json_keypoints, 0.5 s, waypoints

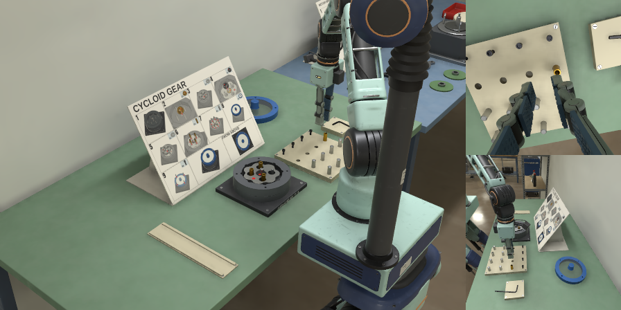R 396 -389 97, -1 1 -100, 4 -100 -1, 25. Base. Camera -492 1080 1064, 54 -64 -55, -76 -65 0
{"arm": {"points": [396.7, -389.9, 217.4, 395.0, -366.4, 97.6, 396.8, -411.4, 97.2]}, "base": [0.0, 0.0, 0.000]}

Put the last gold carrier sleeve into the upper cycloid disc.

{"arm": {"points": [394.9, -411.9, 157.8, 393.7, -389.6, 37.8, 395.4, -434.6, 37.9]}}
